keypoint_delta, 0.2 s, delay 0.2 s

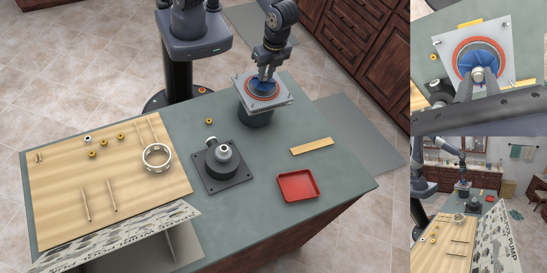R 223 717 721, 0 100 0, 92 0 38, 24. Base. Camera 1782, 3 83 55, 100 -3 0

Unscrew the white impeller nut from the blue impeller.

R501497500490499498509499505 B500500500
